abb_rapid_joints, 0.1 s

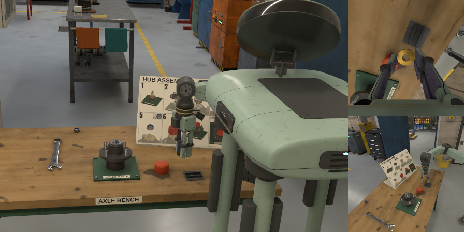R joints 41 97 -77 117 103 -98 -32, 621 134 102, -1 -1 -100, -94 -35 1, 38. Torso joints 620. Base. Camera -934 508 864, 91 -20 -37, -19 -98 5
MoveAbsJ [40.6,97.2,-77.2,117.5,102.8,-98.3,-32.0], vmax, fine, tool0;
g_MoveTo 37.8;
Set_torso [619.5];
Set_base [0.0,0.0,0.0];

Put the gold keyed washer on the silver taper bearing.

MoveAbsJ [31.4,100.8,-77.5,109.8,104.6,-98.3,-20.6], vmax, fine, tool0;
g_MoveTo 30.3;
Set_base [0.0,-0.2,0.0];
